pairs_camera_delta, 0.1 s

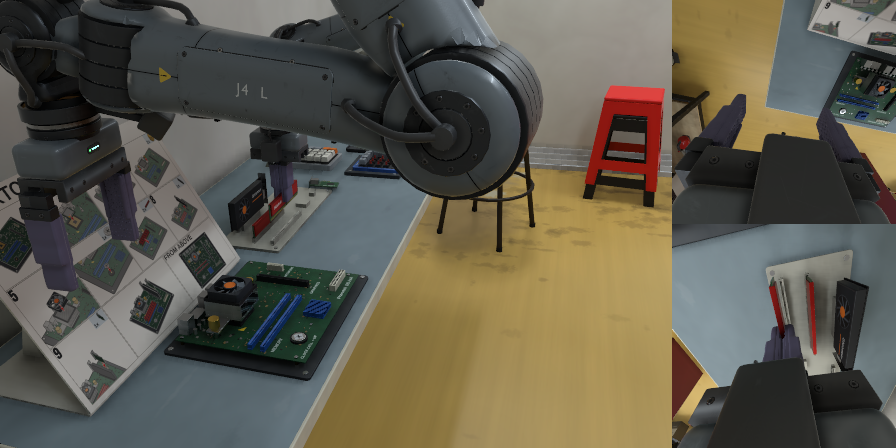R -98 -57 1222, 5 90 42, -95 -10 31, 5. L -238 27 643, 5 90 42, 27 -42 86, 94. Base. Camera 550, -5 -90 -42

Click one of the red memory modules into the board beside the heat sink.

R: position x=-2 y=-7 z=-46 rotation rx=-0.1 ry=+0.1 rz=-0.2 grip=-4 | L: position x=+0 y=+0 z=+0
